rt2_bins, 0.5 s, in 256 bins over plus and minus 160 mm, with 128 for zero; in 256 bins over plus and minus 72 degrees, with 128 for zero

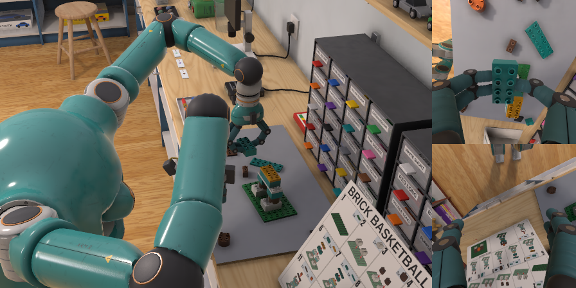R 366 -102 277, 0 1 -100, 9 100 1, 126, tips 0 -75 146, 12 74 147, -12 74 147. L 421 351 131, 0 0 -100, 89 45 0, 26, tips 0 22 129, 12 -21 130, -12 -21 130. Base. Camera 446 -827 955, -8 82 -57, 100 9 -1

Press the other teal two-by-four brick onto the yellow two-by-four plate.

0 128 128 128 128 128 128 0 128 128 128 128 128 128 128 128 128 177 79 125 129 128 124 233 128 128 128 128 128 128 128 128 128 128 128 128
